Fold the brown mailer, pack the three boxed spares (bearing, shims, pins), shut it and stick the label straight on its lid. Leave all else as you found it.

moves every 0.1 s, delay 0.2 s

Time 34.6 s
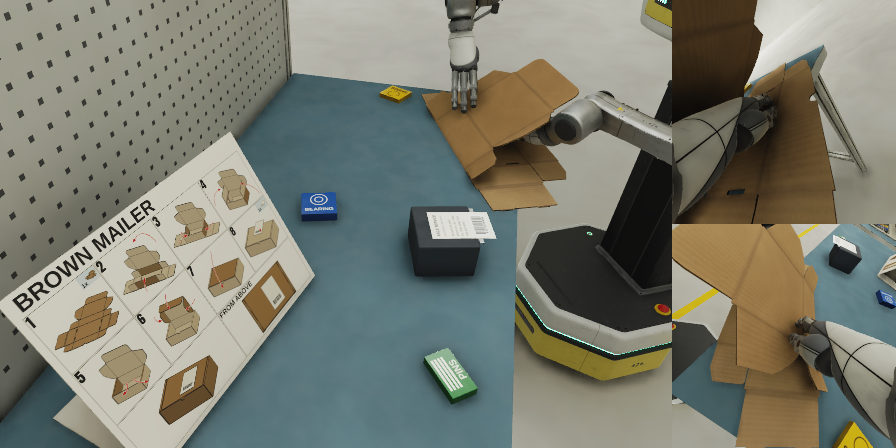C539 R591652587524594525485529406039t531605601i529654604m505666610r481657605e615576677 L613678534492598516546518413035t532391595i529346605m505334609r481343605e695629448

Lt494525524
Ri504488512m500499501 Lt494524523
hold
Lt494525524
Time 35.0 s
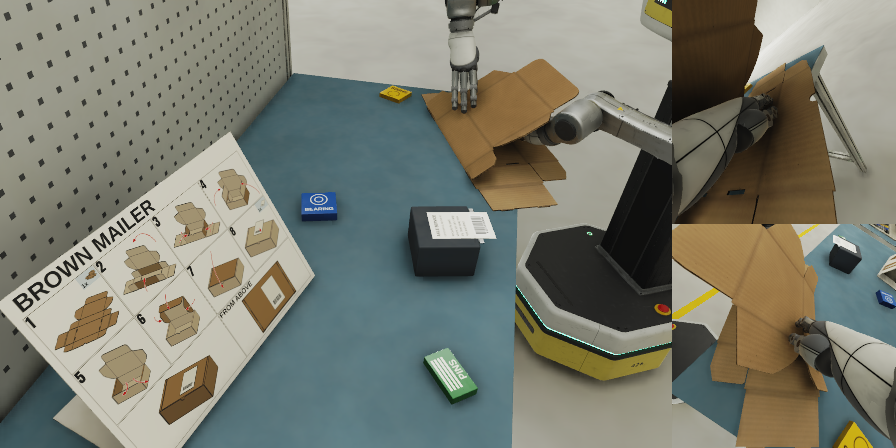C539 R591652588524594525485529406039t531605601i529655604m505666610r481657605e615576677 L613678534492598517546519413035t532391596i529346605m505334610r481343605e695629448

Ri504488513
hold
Ri504489512 Lt493526525
hold
Ri503487512 Lm500507507
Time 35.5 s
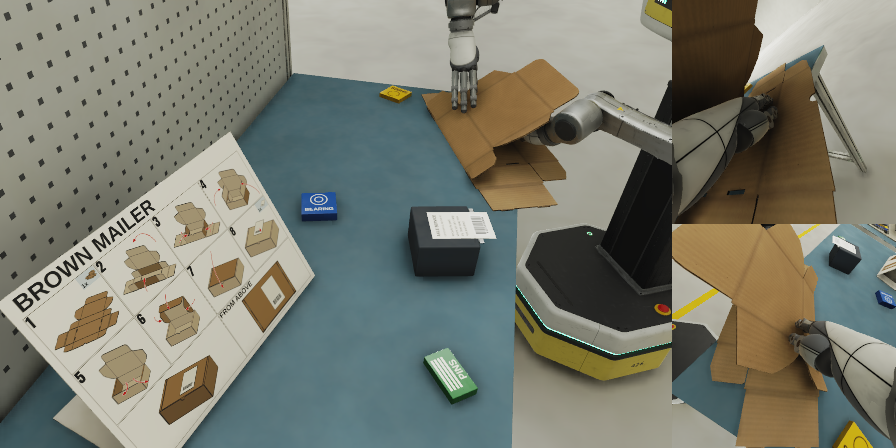C539 R591652588524594525485529405039t531605601i529655605m505666610r481657605e615576677 L613678534492598517546519413035t532391596i529346605m505334610r481343605e695629448

Ri503486513 Lt494525524
Lt494524524
Ri504489510
Ri504490509 Lt494526524
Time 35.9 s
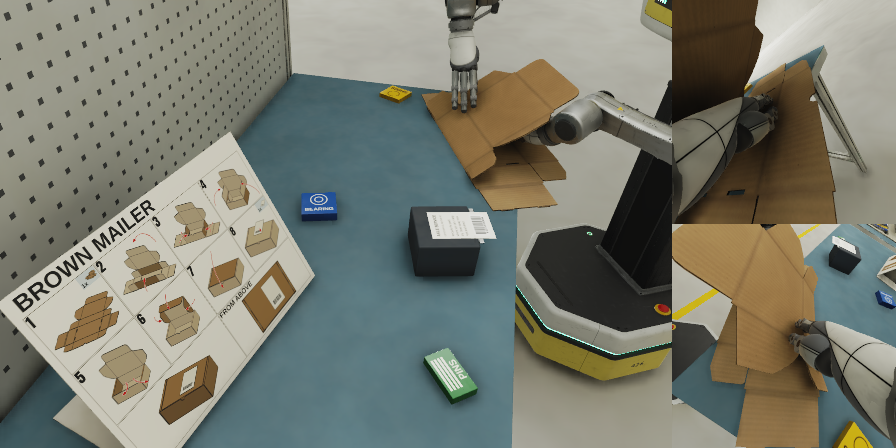C539 R591652587524594524485528405038t531605601i529655605m505665610r481657605e615576677 L613678534492598517546519413035t531392596i529346605m505334610r481343605e695629448

R503505503504499496500
R502501503499502492500i504490510m500501500 Lt493527525
R502497505495506488500 Lt493529526
R502494507493507486500 Lt493528525
R500491508493507486500 Lt493527525
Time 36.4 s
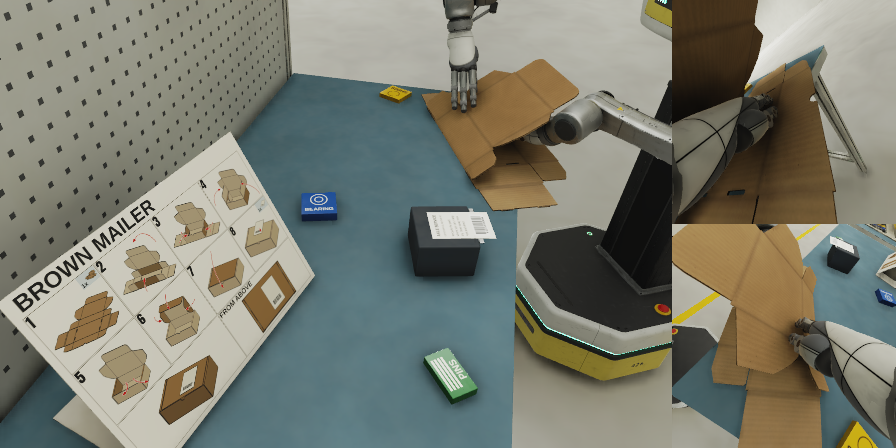C539 R591652588528593522484527405039t531605601i529654605m504666610r481657605e615576678 L613678534492598517546519413035t532391596i529346605m505335610r481343605e695629448

R495491508492505487500i501494506m500500499 Lt493526524m501506506
R487491505492503491500
R476493502492498499500i500498501m500499500 Lm501505506
R467496499492495507500i499501499
